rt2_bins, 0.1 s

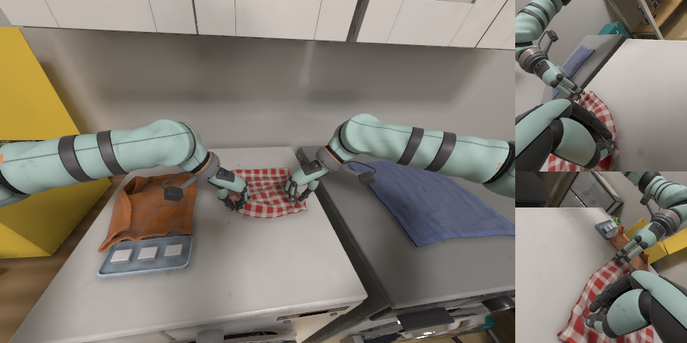R 533 -175 133, 2 -1 -100, 1 100 -1, 2, tips 13 32 104, 18 47 105, 3 47 105. L 524 -6 136, 3 0 -100, 0 100 0, 0, tips 14 -36 102, 18 -48 104, 4 -48 104. Base. Head -8 22. Camera 246 -14 472, 76 -13 -63, -13 -99 4

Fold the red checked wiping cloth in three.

0 127 128 128 128 128 128 226 128 126 128 128 130 128 128 129 128 128 128 128 128 128 128 255 128 128 128 128 128 128 128 128 128 128 128 128 128 128
